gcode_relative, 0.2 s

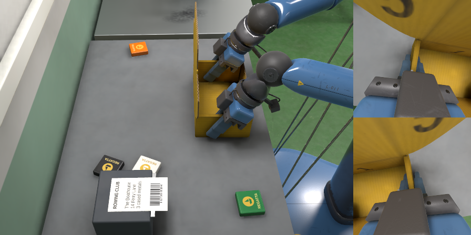R 411 -100 827, 54 -7 -84, -2 -100 7, 16. L 417 112 825, 52 0 -85, -2 -100 -1, 13. Base. Camera 504 714 1504, 0 -69 -73, -100 0 -1

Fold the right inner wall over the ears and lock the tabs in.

T1 G91 G1 X0.2 Y0.3 Z-3.3 A0.0 B0.0 C0.0 S11.9
T2 G91 G1 X0.0 Y0.0 Z0.0 A0.0 B0.0 C0.0 S5.0
